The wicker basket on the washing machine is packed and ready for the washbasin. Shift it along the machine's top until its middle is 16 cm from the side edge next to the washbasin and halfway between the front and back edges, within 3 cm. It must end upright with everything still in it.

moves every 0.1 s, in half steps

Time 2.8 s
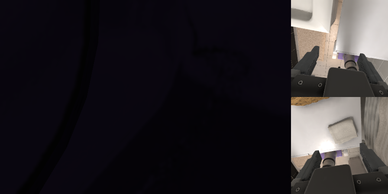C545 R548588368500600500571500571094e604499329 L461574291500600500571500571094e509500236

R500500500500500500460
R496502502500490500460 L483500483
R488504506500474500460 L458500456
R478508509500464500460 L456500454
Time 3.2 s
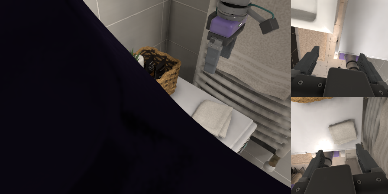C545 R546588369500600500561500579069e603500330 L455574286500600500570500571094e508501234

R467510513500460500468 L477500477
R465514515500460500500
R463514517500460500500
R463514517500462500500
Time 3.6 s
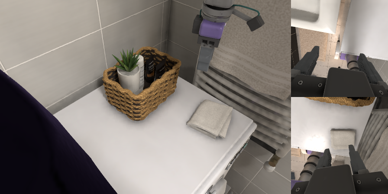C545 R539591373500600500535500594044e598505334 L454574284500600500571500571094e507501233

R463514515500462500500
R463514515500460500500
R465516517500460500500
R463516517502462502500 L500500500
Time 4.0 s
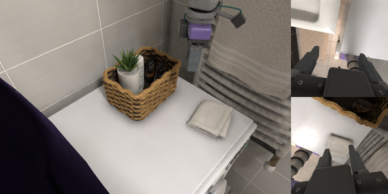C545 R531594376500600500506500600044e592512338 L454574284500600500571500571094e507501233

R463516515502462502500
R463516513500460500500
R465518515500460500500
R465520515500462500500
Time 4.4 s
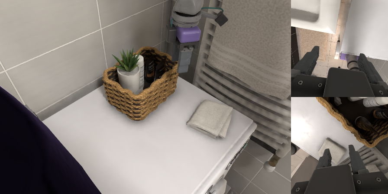C545 R523598379500600500476500597044e585519341 L454574284500600500571500571094e507501233

R467520515500462500500
R467522513500460500500
R467524513502460502500
R467526515502462502500
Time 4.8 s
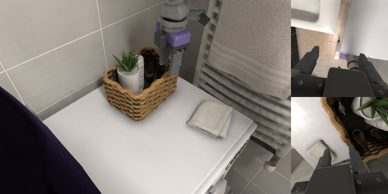C545 R516603382500600500449500586044e579528343 L454574284500600500571500571094e507501233

R469526513500462500500
R476526509500460500500
R484522507502460500500
R492512504500472500500
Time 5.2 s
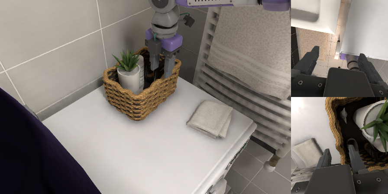C545 R512608384500600500427500568044e573537343 L454574284500600500571500571094e507501233

R496504502500488500500
hold
hold
R500504500
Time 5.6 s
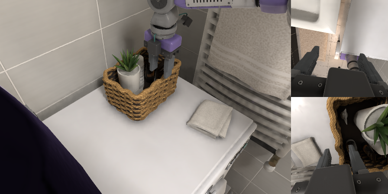C545 R511608384500600500425500566044e573538343 L454574284500600500571500571094e507501233

R502526500
R502550502
R500562502
R500560500
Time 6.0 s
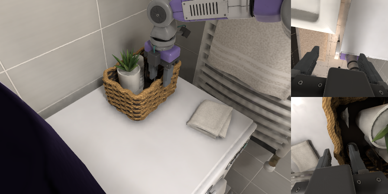C545 R511619384500600500425500566044e572542344 L454574284500600500571500571094e507501233

R500548500
R500534500
R500518500
hold
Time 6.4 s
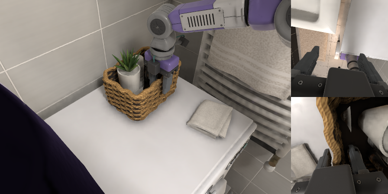C545 R511625384500600500425500566044e571546345 L454574284500600500571500571094e507501233

hold
hold
R500498500500500502460
R500500500500500500460
R500500500500500500460
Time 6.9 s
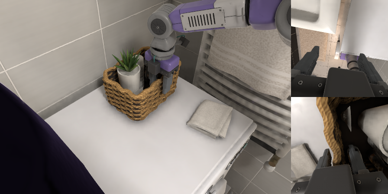C545 R511625384500600500425500566044e572546345 L454574284500600500571500571094e507501233

hold
hold
R500500500500500500471
hold
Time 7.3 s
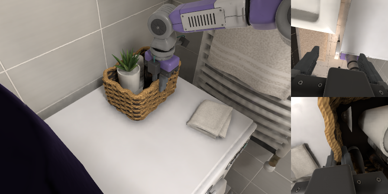C545 R511625384499600500425499566013e572545345 L454574284500600500571500571094e507501233

hold
R496500494
R493500482
R483500461
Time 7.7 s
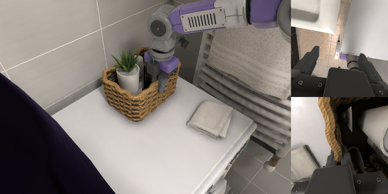C545 R510625382499600501426499567013e572544344 L454574284500600500571500571094e507501233

R476500441
R469500423
R465500411
R462500402
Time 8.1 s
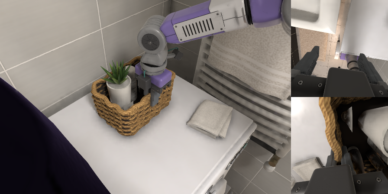C545 R503625366499600501426499567013e569539340 L454574284500600500571500571094e507501233

R460500400
R460500400e471492469
R460500400
R460500400
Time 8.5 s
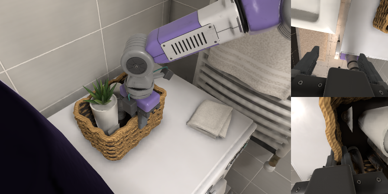C545 R494625345499600501426499567013e563535333 L454574284500600500571500571094e507501233

R460500400
R464500409
R467500421
R474500439
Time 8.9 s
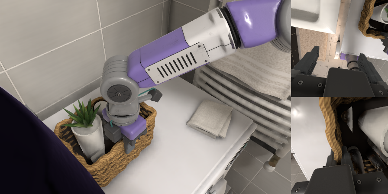C545 R487625326499600501426499567013e556535324 L454574284500600500571500571094e507501233

R482500455
R489500472
hold
hold
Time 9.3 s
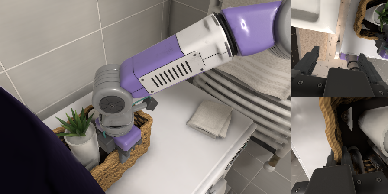C545 R485625321499600501425499567013e553535320 L454574284500600500571500571094e507501233

hold
R500500500498498500532
hold
hold
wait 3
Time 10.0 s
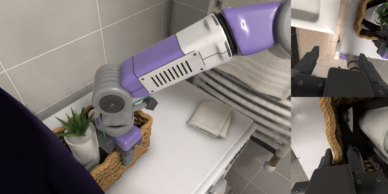C545 R485625321499600500425499566044e553536320 L454574284500600500571500571094e507501233

hold
hold
R500488500
R502466498
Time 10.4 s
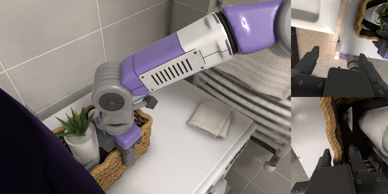C545 R485623321499600500425500566045e554535321 L454574284500600500571500571094e507501233

R506438494
R512412488
R525404477
R542416462
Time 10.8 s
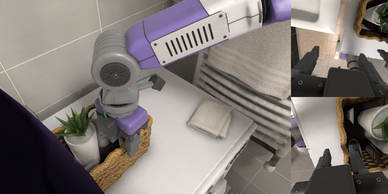C545 R489605318499600500425499566045e559524319 L454574284500600500571500571094e507501233

R542444462
R523474479
hold
hold
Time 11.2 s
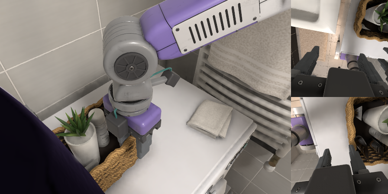C545 R493600314499600500425499566045e564516318 L454574284500600500571500571094e507501233

hold
hold
hold
hold
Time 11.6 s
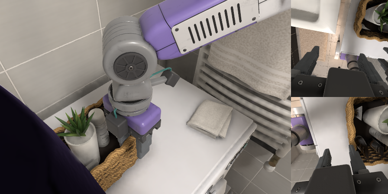C545 R493600314500600500425500566045e564516318 L454574284500600500571500571094e507501233

hold
hold
hold
hold
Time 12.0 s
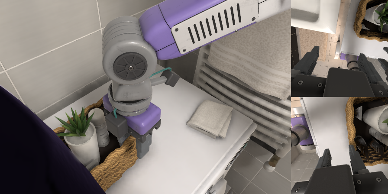C545 R493600314500600500425500566045e564517318 L454574284500600500571500571094e507501233

hold
hold
hold
hold
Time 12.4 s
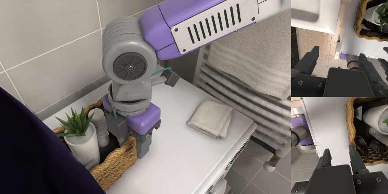C545 R493600314500600500425500566045e564517318 L454574284500600500571500571094e507501233

done
